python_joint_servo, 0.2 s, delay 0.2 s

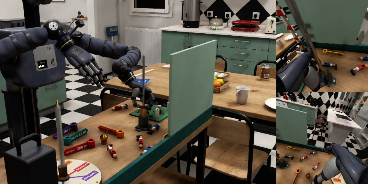R joints 95 49 -72 111 -109 78 -99, 560 -130 291, 6 40 -92, 99 -17 0, 96, tips 15 -12 123, 21 106 124, 4 106 125, -13 107 122, -28 104 102. L joints 72 41 -81 110 34 -83 117, 596 140 91, 26 -32 -91, -77 -63 0, 8, tips 18 -30 106, 18 -62 108, 6 -44 67, -9 -41 59, -21 -41 54. Torso joints 658. Base. Camera 1373 -966 600, -56 77 -30, 81 59 0
right.servo_j([1.653, 0.852, -1.264, 1.945, -1.906, 1.354, -1.728])
right.gripper.move(0.096)
right.move_thumb(0.015, -0.012, 0.123)
right.move_index(0.021, 0.106, 0.124)
right.move_middle(0.004, 0.106, 0.125)
right.move_ring(-0.013, 0.107, 0.122)
right.move_little(-0.028, 0.104, 0.102)
left.servo_j([1.250, 0.712, -1.411, 1.915, 0.588, -1.455, 2.043])
left.gripper.move(0.008)
left.move_thumb(0.018, -0.030, 0.106)
left.move_index(0.018, -0.062, 0.108)
left.move_middle(0.006, -0.044, 0.067)
left.move_ring(-0.009, -0.041, 0.059)
left.move_little(-0.021, -0.041, 0.054)
torso.move(0.658)
base.move(0.000, 0.000, 0.000)

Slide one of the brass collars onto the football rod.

left.servo_j([1.251, 0.713, -1.410, 1.915, 0.588, -1.456, 2.042])
left.gripper.move(0.012)
left.move_thumb(0.018, -0.026, 0.107)
left.move_index(0.018, -0.065, 0.109)
left.move_ring(-0.010, -0.041, 0.059)
left.move_little(-0.020, -0.040, 0.054)
